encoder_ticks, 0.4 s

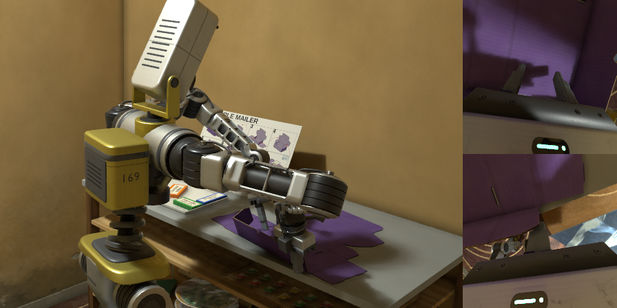R joints 91 67 -120 132 -124 62 -110, 347 -247 26, 24 2 -97, 7 -100 -1, 0. L joints 97 21 -123 92 -71 36 -27, 452 0 40, 3 -42 -90, -100 -7 0, 55. Torso joints 426. Base. Camera -667 -1367 768, 55 79 -28, 83 -56 5
3080,2815,682,3546,633,2759,794,0,3155,2283,644,3100,1242,2453,1746,55,426,0,0,2048

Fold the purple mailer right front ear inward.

3078,2802,684,3540,634,2759,802,0,3141,2279,637,3095,1231,2441,1747,55,425,0,0,2048
